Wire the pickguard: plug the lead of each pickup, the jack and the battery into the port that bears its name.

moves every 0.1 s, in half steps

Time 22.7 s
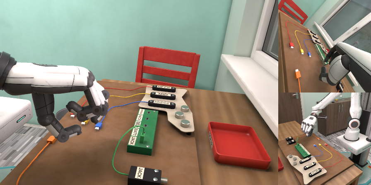C523 R477564354542591502576464554011t524544655i525590657m509562605r486557594l470555585e371459396

R465500492521520521500
R468500493521522521500
R468502493521522521500
R469504494521522519500
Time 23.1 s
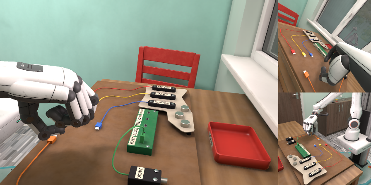C523 R467565352527595514590470532011t524544655i525590657m509562605r486557594l470555585e369459398

R470504493521522519500
R472504494520522520500
R473506495520522520500
R476508495520524520500
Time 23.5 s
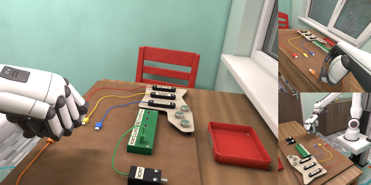C523 R460566352517595526597480511011t524544655i525590657m509562605r486557594l470555585e368459399

R479510495521524519500
R480512497520522517500
R482514498518522519500
R483514500517522517500
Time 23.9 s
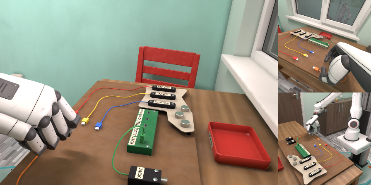C523 R455569352510592539599493491011t524544655i525590657m509562605r486557594l470555585e368459398

R486516503513518513500
R490520504507510507500
R494520506
hold
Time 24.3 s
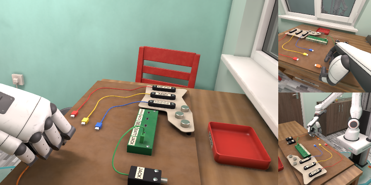C523 R453573353508589545598500482011t524544655i525590657m509562605r486557594l470555585e369459397

R500502500
hold
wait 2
R500502506500498500500
R500504508
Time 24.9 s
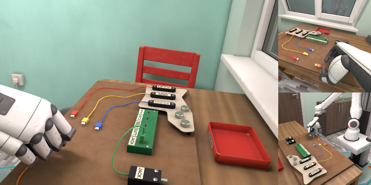C523 R453573353508589544598500482011t524544655i525590657m509562605r486557594l470555585e369459397

R501506510500498500500
R501506510500498500500
R501506510
R503504509500498500500
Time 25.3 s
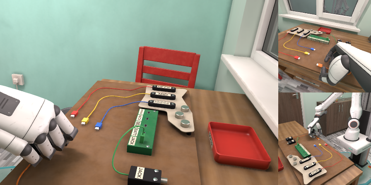C523 R453575355507589544599500484011t524544655i525590657m509562605r486557594l470555585e369459397

R503504509
R501506510500498500500
R501506510
R501504510500498500500
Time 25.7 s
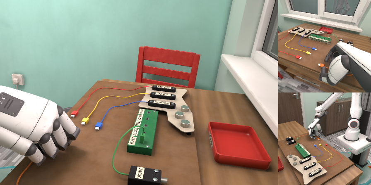C523 R454576357506589544599500485011t524544655i525590657m509562605r486557594l470555585e369459397

R501504510
R501506507501498499500
R500506503
R499506501
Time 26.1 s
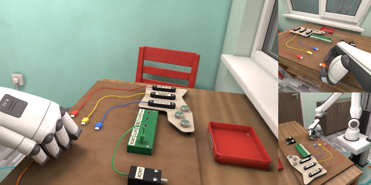C523 R454578359506589545599500487011t524544655i525590657m509562605r486557594l470555585e370459396

R499504501
R500504500
R500504500
R500506500
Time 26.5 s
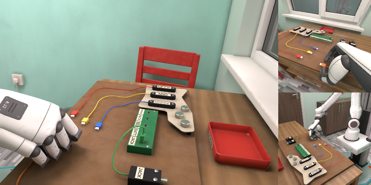C523 R454579359506589545599500487011t524544655i525589656m509562605r486557594l470555585e370459396

R500498500
hold
hold
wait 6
Rt500504500i500495500
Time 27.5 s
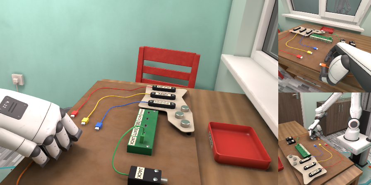C523 R454578359506589545599500487011t524544654i525590657m509562605r486557594l470555585e370459396

hold
Ri500495500
Rt500503500i501494500
hold
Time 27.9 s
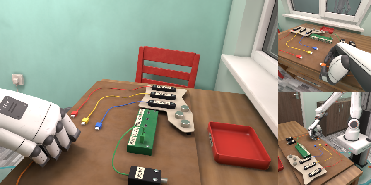C523 R454578359506589545599500487005t524547655i525585657m509562605r486557594l470555585e370459396

Rt500503500i501494500
Rt500503500i500498500
Rt500501499i500497498m499500499r500500499l500500499
Rt501504497i501495496m500500496r500500496l500500497
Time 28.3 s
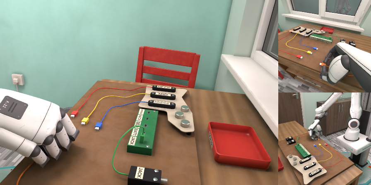C523 R454578359506589545599500487001t524549655i526581657m509562605r486557593l470555585e370459396

Rt501506496i502492495m500499495l501501496
Rt501507497m500500495r500500496l501501496
Rt501508498i501492497m500500495r500500496l501501496
Rm500500496r500500496
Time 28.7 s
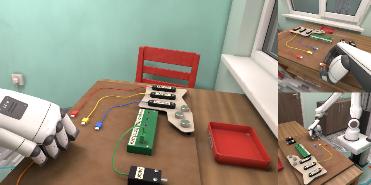C523 R454578359506589545599500487000t525550654i527579656m509562599r486557588l470556580e370459396

Rt501508497m500500496r500501496l501501497
Rt501509496i502491495m500500496r500501496l500501497
R500494500494494497500m500500496r499501496l500501497
R501484501486486489500m500500496r499501496l500501497
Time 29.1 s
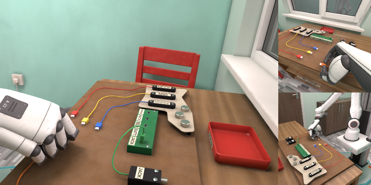C523 R454578359506590544599499488000t524550654i527579657m509562594r486558583l470558576e370459396

R506480503483480483500m500501496l500501497
R510480504482478481500
R516480504480476480500m500502498r500502498l500501498
R517482506479478481500
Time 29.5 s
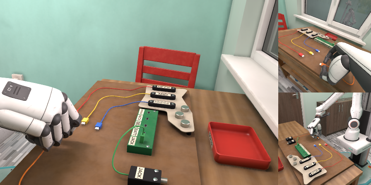C523 R456574359511594533599487504000t524550654i527579657m509563590r486558581l469559573e368459399

R520484506480478480500
R524484507480478480500
R528484506480480480500
R530486507482480481500
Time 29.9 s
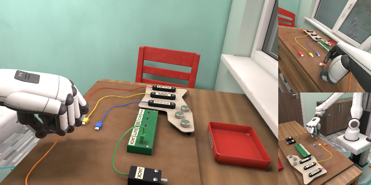C523 R463570359522596518593474526000t524550654i527579657m509564589r486560579l469559572e367459401

R531488509480480480500
R532488507480480480500
R534488509480480480500
R537490509480482477500
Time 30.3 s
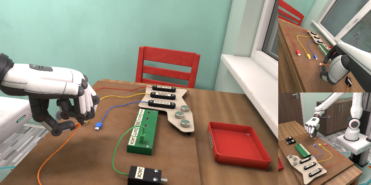C523 R471568361533594507583467545000t524550654i527579657m509564589r486560579l469559572e368459400

R537490509480482477500
R537492509479482479500
R539492509479480479500
R538494508479482479500
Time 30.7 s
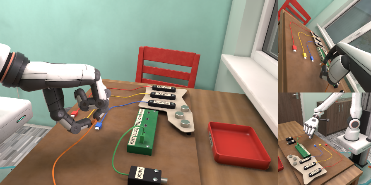C523 R480565362547588498570464562000t524550654i527579657m509564589r486560579l469559572e370459398

R538494508479482479500
R537496509479482479500
R537498509479482479500
R535498508479484479500
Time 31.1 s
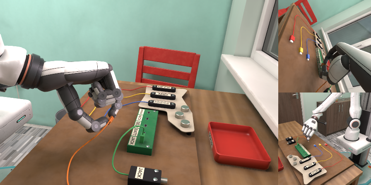C523 R490564364561579491555466577000t524550654i527579657m509564589r486560579l469559572e374459395

R535498508478484477500
R534500509478482477500
R532502507479482479500
R531502506479484479500
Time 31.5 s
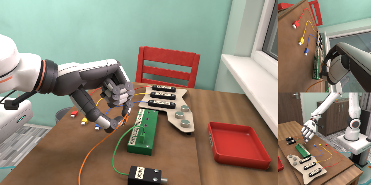C523 R498564365574566488539473588000t524550654i527579657m509564589r486560579l469559572e379460391

R527502505478484477500
R524504505478484477500
R521506505478486477500
R520508503478486477500
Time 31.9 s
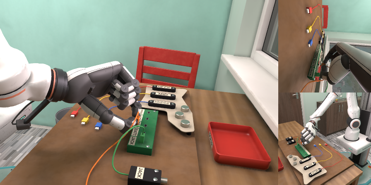C523 R505564366586550487524484596000t524550654i527579657m509564589r486560579l469559572e384461388

R517508503482488481500
R513508502487492487500
R508506500492494491500
hold
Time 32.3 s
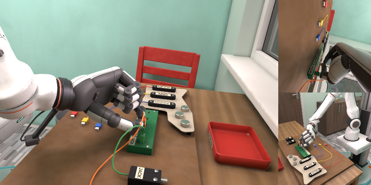C523 R508565367591540488516492598000t524550654i527579657m509564589r486560579l469559572e389463384

hold
hold
R497504497
R496508493
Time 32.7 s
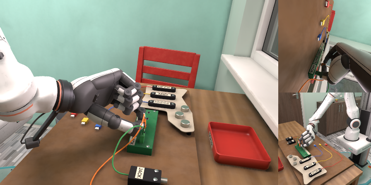C523 R508566367591539488516493599000t524550654i527579657m509564589r486560579l469559572e389463384

R496508493
R497506497
R497506500
R499504501
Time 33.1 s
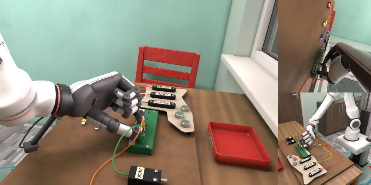C523 R508568366591539488516493599000t524550654i527579657m509564589r486560579l469559572e391464383

hold
R500502503
R501502504
R501502504
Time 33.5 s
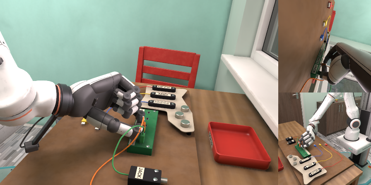C523 R508568366591539488516493599000t523550654i527579657m509564589r486560579l469559572e391464383

R501502504
R501502504
R501502504
hold
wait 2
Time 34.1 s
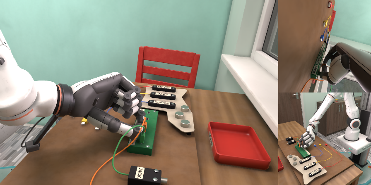C523 R508568367591539488516493599000t523550654i527579657m509564589r486560579l469559572e391464383

R500500500
R499500499
hold
hold
R500502500t502513494i502486492r499501500l500500501
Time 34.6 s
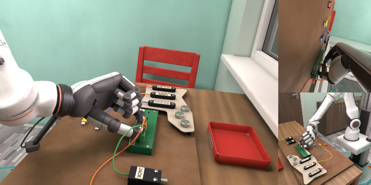C523 R508568366591539488516493599000t524550654i527579657m509564589r486560579l469559572e391464383

Rt503516493i503484491
R500502500l501500500
R500502500i501484491
R500504500t503517492i497485491
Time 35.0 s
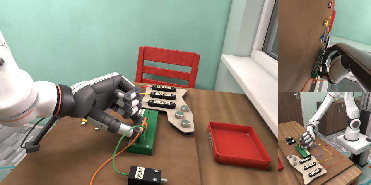C523 R508569366591539488516493599000t523551654i531578657m509564589r485561580l469559572e391464383

hold
R500500500t504516493r500501499
Rt504518492i501482490
hold
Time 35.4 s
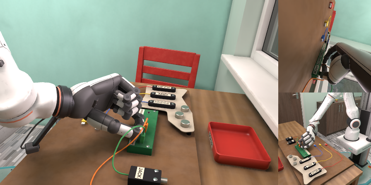C523 R508569366591539488516493599000t522551655i529578658m509564589r486561579l469559572e391464382

hold
hold
Rt506526486i505475483
R501500499t507529484i506472480
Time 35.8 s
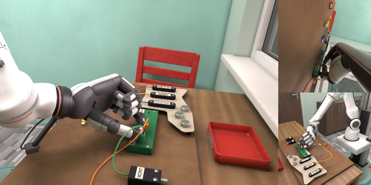C523 R508569366591539488516493599000t521551655i526579659m509564589r486561579l469559572e391464382

Rt507530483i506471479
R501500499
R500502497
hold
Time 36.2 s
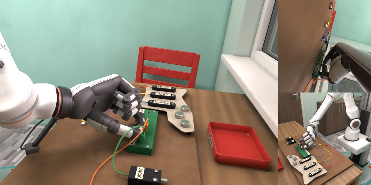C523 R508570366591539488516493599000t521551655i526579659m509564589r486561579l469559572e392464382

hold
R501504499
hold
R501506499
R501508499
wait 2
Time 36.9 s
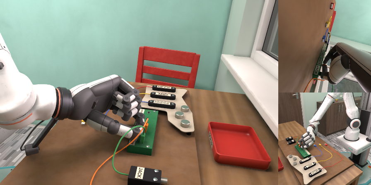C523 R508570366591539488515493599000t521551655i526579659m509564589r486561579l469559572e392464382

hold
R500506500t507527485i505473482
R499504499t507525487i505475484
R497504500t507523488i505477485
R496502501t507522489
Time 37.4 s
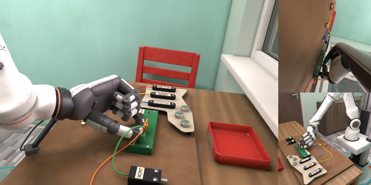C523 R508570366591539488516493599000t520551656i526579659m509564589r486561579l469559572e392464382

R496502501t507521489i505478486
R494502500i505479486
Rt507520490i505479487
hold
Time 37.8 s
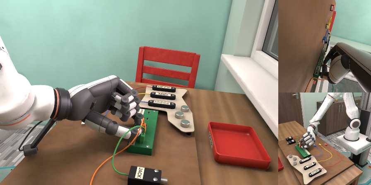C523 R507570366591539488516493599000t521551656i526579659m509564589r486561579l469559572e391464382

R499500501
Ri504480488
Rt505520490
Rt505514493i503487491m500500503r500499502l501499502
Rt503502497i500500495m500497510r500497509l501498504
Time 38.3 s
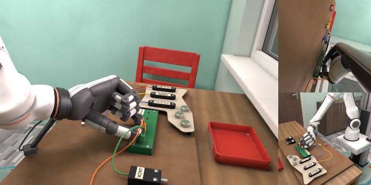C523 R507570366591539488516493599000t522551656i527578659m509564591r486560580l469559573e391464382

Rt503494500i499510498m500499510r500499509l501497510
Rt502493500i498511498m500500509r500498511l501498506
Rt501493500m500500503l500499503
Ri499503500m500499506l500500502
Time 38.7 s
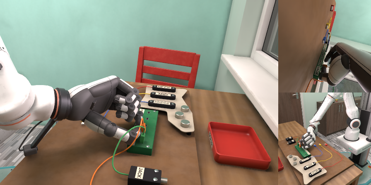C523 R507571367591539488516493599010t524545655i525589656m509563601r486558592l470556581e391464382

Rt500499499r500500502
Rr500500501l501500502
Rt500501500l501500502
R500498500500500503500
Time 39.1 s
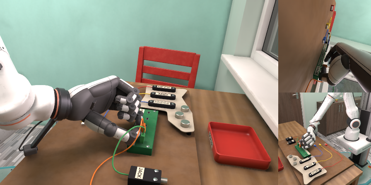C523 R507571367591539488516493599010t524544654i525590656m509561605r486557594l470556583e391464382

R501494501501500516500l500499502
R501488501502500528500
R503486500504500535500l500500501
R504486499502500537500
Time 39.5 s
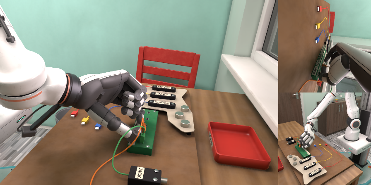C523 R507569367581558489517495598010t524544654i525590656m509561605r486557594l469555585e388463385

R504488499502500537500
R504490499504500535500
R506490500504500535500
R507492499504500535500
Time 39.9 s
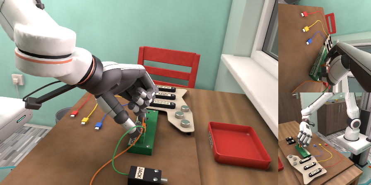C523 R508568367562578491518497598010t524544654i525590656m509561605r486557594l469556585e390463387

R509494497502500537500
R510496499502500537500
R510496499504502535500
R510496499504502533500
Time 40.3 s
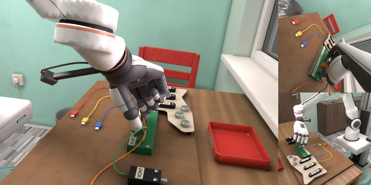C523 R509569367539592493519499598010t525544654i525590656m509561605r486557594l469556585e398466384

R507498499503500520500
R503498500501500507500
R499498501
Rt499500501
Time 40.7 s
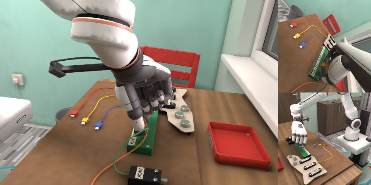C523 R509569367533594494519500598010t525544654i525590656m509561605r486557594l469556585e402468383

hold
Rt499504500i500495500
Rt499505500
Ri500495500
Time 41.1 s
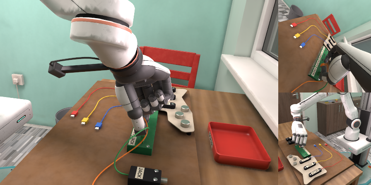C523 R509569367533594494519500598005t525547655i525586657m509561605r486557594l469556585e401468383

Rt499503500i500495500
Rt499503500i500495500
Ri501495500
Rt500504499i501495500
Rt500506497i501494497m499500499r500500499l501500499
